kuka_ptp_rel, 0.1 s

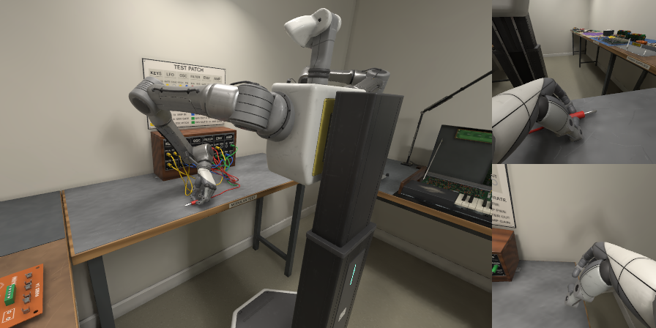R joints 116 110 -102 123 -97 65 -107, 498 -383 334, 12 23 -96, 88 -48 0, 5, tips 17 35 123, 19 66 123, 7 47 80, -11 44 71. L joints 87 42 -125 99 -62 77 74, 368 253 8, -6 53 -85, 99 11 0, 0, tips 18 -39 121, 19 -62 123, 7 -47 75, -11 -44 67. Torso joints 749. Base. Camera -347 635 451, 71 -63 -32, -65 -76 6

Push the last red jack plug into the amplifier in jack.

R: GRIP(5.0)
L: PTP_REL {A1 0.94, A2 0.45, A3 0.38, A4 0.85, A5 0.51, A6 0.60, A7 0.33}
L: GRIP(0.3)
L: SET_thumb({thumb_x 0.0, thumb_y 2.2, thumb_z 1.0})
L: SET_index({index_x -0.6, index_y -2.4, index_z 1.5})
L: SET_middle({middle_x 0.0, middle_y 0.0, middle_z -1.0})
L: SET_ring({ring_x 0.0, ring_y -0.5, ring_z -1.7})
